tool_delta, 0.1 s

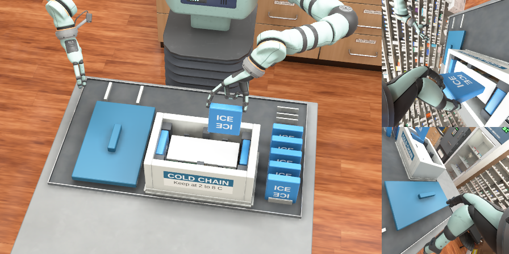R -340 1376 1382, 0 100 0, 29 0 -96, 81, tips 13 -16 101, 17 93 103, 3 95 103. L 117 1310 1180, -3 83 -55, 97 -11 -22, 48, tips 15 -8 106, 16 -29 61, 3 -107 101. Base. Camera 1579, 0 76 65, 100 0 0

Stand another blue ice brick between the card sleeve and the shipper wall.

R500500500500500500500t500500500i500501499m500500500 L468458516500497499485t499487499m500512505 B500500500
